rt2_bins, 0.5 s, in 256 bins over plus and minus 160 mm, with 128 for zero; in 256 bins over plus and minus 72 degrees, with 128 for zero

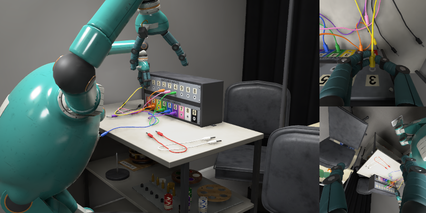R 279 -403 392, 25 25 -94, -83 55 -7, 126, tips 0 -75 146, 12 74 147, -12 74 147. L 502 566 153, 3 2 -100, -28 96 1, 7, tips 0 12 144, 12 -11 146, -12 -13 146. Base. Camera -17 -1315 490, 30 92 -23, 95 -31 0

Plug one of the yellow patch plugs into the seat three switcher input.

0 128 128 128 128 128 128 0 128 128 128 128 128 128 128 128 128 141 132 127 128 128 128 255 128 124 125 128 130 126 128 130 127 128 128 128
